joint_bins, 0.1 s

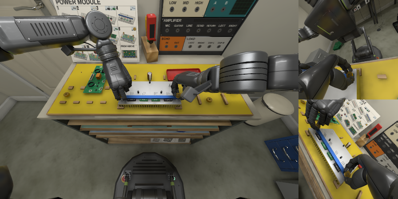R joints 133 53 -110 139 71 -61 67, 413 -119 76, 0 0 -100, 90 44 0, 14, tips 9 32 124, 24 58 124, 5 65 126, -10 43 56, -22 42 51. L joints 124 35 -110 96 144 -87 -100, 416 120 76, 0 0 -100, 90 44 0, 14, tips 19 -31 124, 25 -60 125, 5 -61 125, -10 -43 56, -22 -42 51. Torso joints 149. Base. Head 0 45. Camera 179 1 410, 54 0 -84, 0 -100 0

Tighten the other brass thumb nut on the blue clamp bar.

128 128 128 128 128 128 128 41 127 126 128 128 129 128 128 129 128 128 128 128 128 128 128 128 128 128 128 128 128 128 41 128 130 128 128 127 128 128 127 128 128 128 128 128 128 128 128 128 128 128 128 128
